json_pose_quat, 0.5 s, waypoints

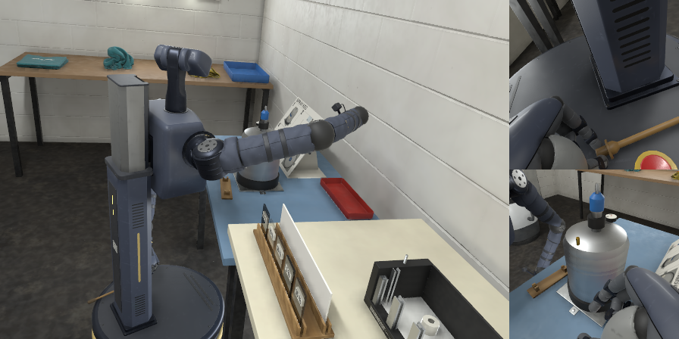R 506 -178 952, -57 2 -82, 4 100 0, 16, tips 15 25 124, 16 68 126, 6 44 74, -10 40 66, -21 39 60. L -22 161 286, -29 -4 -95, -12 99 0, 0, tips 15 -35 124, 16 -57 125, 7 -45 64, -10 -41 57, -22 -41 52. Base. Camera -510 -1206 1502, 55 72 -42, 82 -56 10
{"right": {"position": [0.506, -0.178, 0.952], "rotation": [0.302, -0.019, -0.953, -0.006], "gripper": 0.016, "thumb": [0.015, 0.025, 0.124], "index": [0.016, 0.068, 0.126], "middle": [0.006, 0.044, 0.074], "ring": [-0.010, 0.040, 0.066], "little": [-0.021, 0.039, 0.060]}, "left": {"position": [-0.022, 0.161, 0.286], "rotation": [0.150, 0.058, -0.987, 0.010], "gripper": 0.000, "thumb": [0.015, -0.035, 0.124], "index": [0.016, -0.057, 0.125], "middle": [0.007, -0.045, 0.064], "ring": [-0.010, -0.041, 0.057], "little": [-0.022, -0.041, 0.052]}, "base": [0.000, 0.000, 0.000]}

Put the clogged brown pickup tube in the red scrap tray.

{"right": {"gripper": 0.015, "index": [0.016, 0.067, 0.125], "little": [-0.021, 0.039, 0.059]}, "left": {"position": [-0.019, 0.159, 0.313], "rotation": [0.078, 0.061, -0.995, 0.009], "thumb": [0.016, -0.050, 0.119], "index": [0.018, -0.042, 0.120], "middle": [0.007, -0.045, 0.063], "ring": [-0.011, -0.041, 0.057], "little": [-0.022, -0.042, 0.051]}}
